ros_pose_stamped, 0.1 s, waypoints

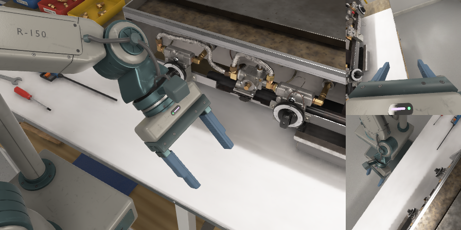R 344 252 1107, 67 -2 -74, -15 -98 -12, 78. Camera 494 -27 1569, -41 54 -74, 84 54 -7
pose: {position: {x: 0.3441, y: 0.2519, z: 1.1067}, orientation: {x: -0.928, y: 0.093, z: -0.359, w: 0.026}}
gripper: {position: 0.0780}

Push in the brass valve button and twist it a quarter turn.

pose: {position: {x: 0.3477, y: 0.2851, z: 1.0792}, orientation: {x: -0.940, y: 0.099, z: -0.311, w: 0.096}}
gripper: {position: 0.0720}
